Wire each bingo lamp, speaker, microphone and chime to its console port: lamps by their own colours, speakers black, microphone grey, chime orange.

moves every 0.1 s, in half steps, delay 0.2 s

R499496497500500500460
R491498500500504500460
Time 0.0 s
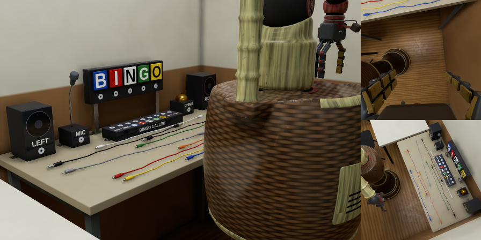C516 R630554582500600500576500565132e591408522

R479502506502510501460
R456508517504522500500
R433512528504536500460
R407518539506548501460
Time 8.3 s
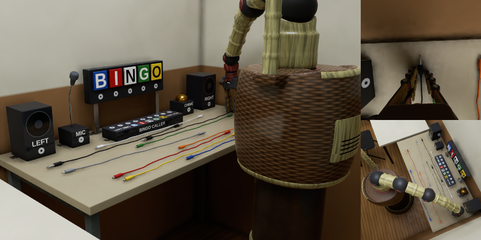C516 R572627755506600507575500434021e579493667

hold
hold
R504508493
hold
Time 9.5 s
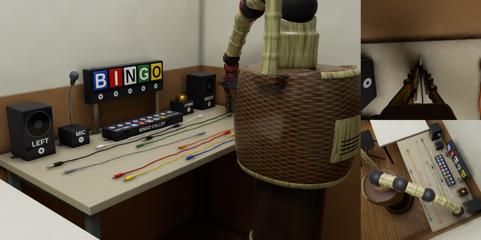C516 R572627756505600507575501434012e579494668

R505486489499498497500
R505466489500494496500
R504442491501486494500
R508428484501472489500
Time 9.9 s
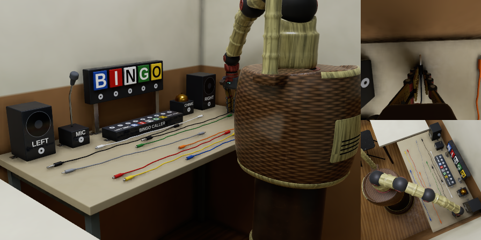C516 R573627755506600507575500434012e579493667

R510430474500454482500
R507446477500434473500
R500466482501418467500
R487492496500410464500
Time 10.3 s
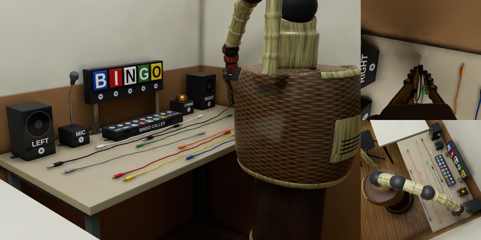C516 R574614752513599511589493455012e578478665

R472508513500406462500
R459524525500406462500
R450530534501410465500
R447530536503420470500
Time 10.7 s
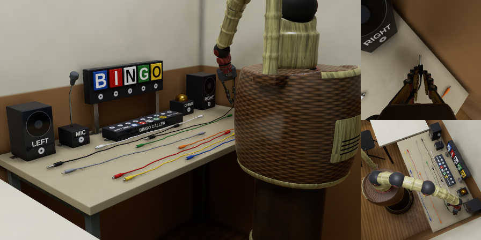C516 R570613752526593524593469518012e571474662

R449528537502434477500
R455524534502454483500
R464518529503472490500
R473512518502486496500
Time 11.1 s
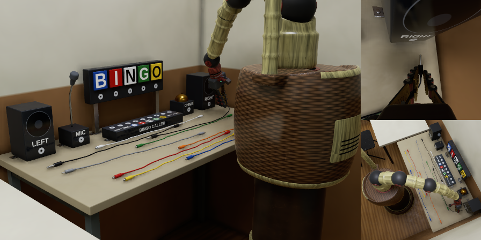C516 R560620760528588539564453561012e563483661

R484504510
R494498504
hold
hold
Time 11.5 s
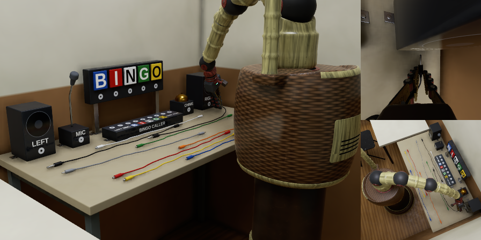C516 R555623765527587541557451566012e560490662

hold
hold
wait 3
R496494498503500499500
R492492503
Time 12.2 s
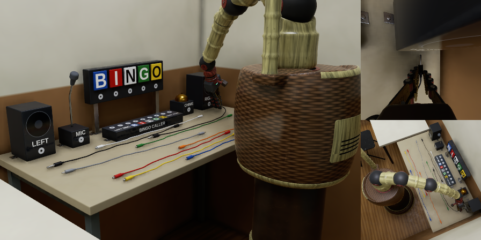C516 R555623765527587542557451566012e560490662

R488492507
R485492508
R482496509504500497500
R479494512509498495500
